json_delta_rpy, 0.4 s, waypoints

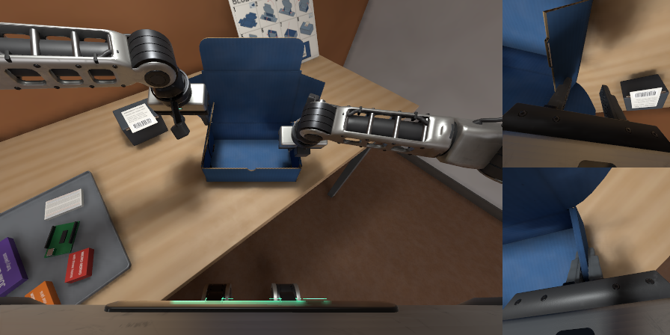R 494 -125 42, 47 0 -88, 0 -100 0, 8. L 497 148 143, 41 0 -91, 0 100 0, 52. Base. Head 0 55. Camera 112 0 478, 57 0 -82, 0 -100 0

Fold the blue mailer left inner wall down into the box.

{"right": {"position": {"x": 0.0, "y": 0.9, "z": 0.7}, "rotation": {"roll": 0.2, "pitch": 0.0, "yaw": 0.0}, "grip": 0.00}, "left": {"position": {"x": 0.5, "y": -30.6, "z": -22.9}, "rotation": {"roll": -0.2, "pitch": 0.0, "yaw": -0.1}}, "head": {"pan": 0.0, "tilt": -0.1}}
